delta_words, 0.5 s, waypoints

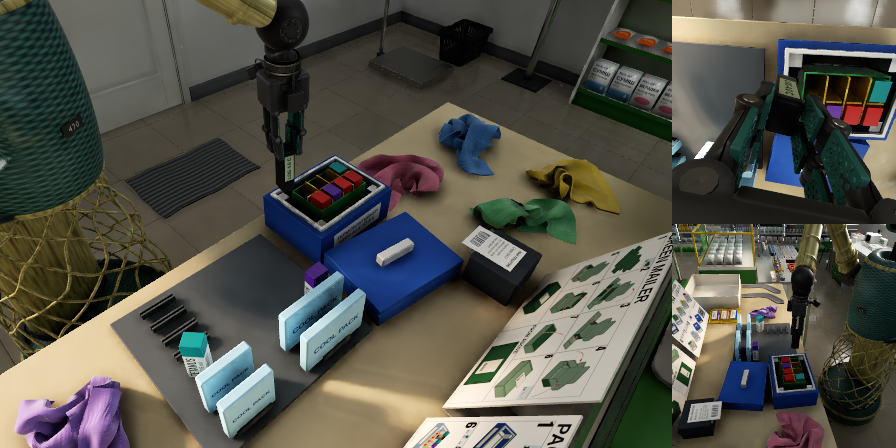R -71 501 737, 0 100 -1, 84 1 55, 28. Base. Camera 756, 4 69 72, 100 -6 0

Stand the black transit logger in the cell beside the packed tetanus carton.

R right 89 down 12 away 84 ccw 14 close 7 B500500500
